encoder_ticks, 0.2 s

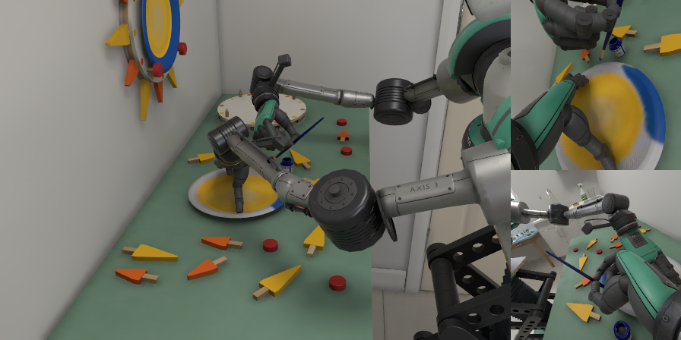R joints 53 38 -26 72 114 -106 -20, 464 -191 102, -72 39 -57, 42 90 8, 0, tips 18 38 106, 19 54 108, 7 45 62, -10 43 56, -22 42 51. L joints 76 2 -67 57 77 -62 -34, 576 -131 2, 0 0 -100, -20 98 0, 96, tips 14 36 106, 21 -130 107, 4 -131 108, -13 -131 105, -31 -125 83. Torso joints 190. Base. Camera 331 878 603, 18 -87 -46, -98 -19 -3
2654,2481,1750,2871,3350,843,1818,0,18,38,106,19,54,108,7,45,62,-10,43,56,-22,42,51,2915,2074,1290,2701,2926,1344,1661,96,14,36,106,21,-130,107,4,-131,108,-13,-131,105,-31,-125,83,190,0,0,2048

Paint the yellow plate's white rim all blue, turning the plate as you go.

2682,2494,1683,2889,3316,852,1734,0,20,59,95,26,30,81,7,45,62,-10,43,56,-22,42,51,2911,2072,1290,2692,2928,1346,1654,96,14,36,107,21,-129,107,5,-132,108,-13,-131,105,-31,-125,83,191,0,0,2048
